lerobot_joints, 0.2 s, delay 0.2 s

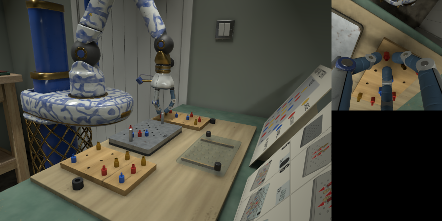R joints -28 17 -11 135 7 28 -77, 359 101 60, 0 0 -100, 2 100 0, 20, tips 0 -18 147, 16 9 147, -15 9 146. Torso joints 508. Base. Camera 764 -625 301, -45 85 -28, 88 48 3
{"j1.pos": -28.4, "j2.pos": 17.1, "j3.pos": -10.7, "j4.pos": 135.2, "j5.pos": 6.7, "j6.pos": 28.4, "j7.pos": -76.9, "grip.pos": 14, "thumb_x.pos": 0.0, "thumb_y.pos": -18.2, "thumb_z.pos": 146.5, "index_x.pos": 15.5, "index_y.pos": 9.3, "index_z.pos": 146.6, "middle_x.pos": -15.4, "middle_y.pos": 9.4, "middle_z.pos": 146.4, "t1.pos": 508.0, "forward.pos": 0.0, "left.pos": 0.0, "turn_left.pos": 0.0}

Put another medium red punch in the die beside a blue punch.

{"j1.pos": -27.4, "j2.pos": 19.4, "j3.pos": -9.9, "j4.pos": 135.6, "j5.pos": 7.7, "j6.pos": 25.7, "j7.pos": -78.0, "grip.pos": 0, "thumb_x.pos": 0.0, "thumb_y.pos": -9.9, "thumb_z.pos": 146.6, "index_x.pos": 8.4, "index_y.pos": 5.1, "index_z.pos": 146.7, "middle_x.pos": -9.3, "middle_y.pos": 5.5, "middle_z.pos": 146.5, "t1.pos": 508.1, "forward.pos": 0.2, "left.pos": -0.2, "turn_left.pos": 0.0}
